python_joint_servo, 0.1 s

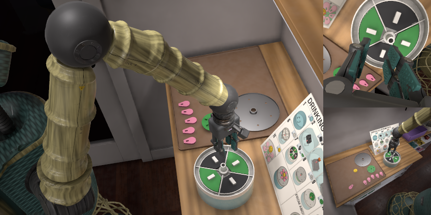R joints 163 9 -13 127 -8 -34 91, 552 -356 188, 1 0 -100, -99 17 -1, 36. Torso joints 628. Base. Camera 90 -832 1142, 33 59 -74, 76 -63 -16
arm.servo_j([2.841, 0.149, -0.221, 2.222, -0.132, -0.593, 1.596])
arm.gripper.move(0.036)
torso.move(0.628)
base.move(0.000, 0.000, 0.000)

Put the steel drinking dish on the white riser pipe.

arm.servo_j([2.782, 0.141, -0.158, 2.125, -0.124, -0.636, 1.609])
